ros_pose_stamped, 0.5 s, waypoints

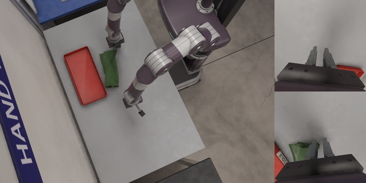R 419 -86 27, 1 0 -100, -100 -1 -1, 22. L 459 290 83, 0 0 -100, 100 1 0, 25. Base. Camera 514 528 1462, -7 -21 -98, -93 38 -1
right_pose: {position: {x: 0.4189, y: -0.0859, z: 0.0273}, orientation: {x: -0.710, y: 0.704, z: -0.002, w: 0.002}}
right_gripper: {position: 0.0222}
left_pose: {position: {x: 0.4593, y: 0.2903, z: 0.0829}, orientation: {x: -0.704, y: -0.710, z: 0.002, w: 0.000}}
left_gripper: {position: 0.0245}
base: {forward: 0.0000, left: 0.0000, turn_left: 0.000}

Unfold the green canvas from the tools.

right_pose: {position: {x: 0.4817, y: -0.0763, z: 0.0586}, orientation: {x: -0.710, y: 0.704, z: -0.002, w: 0.002}}
right_gripper: {position: 0.0252}
left_pose: {position: {x: 0.4594, y: 0.2903, z: 0.0829}, orientation: {x: -0.704, y: -0.710, z: 0.002, w: 0.000}}
base: {forward: -0.0001, left: -0.0001, turn_left: 0.000}
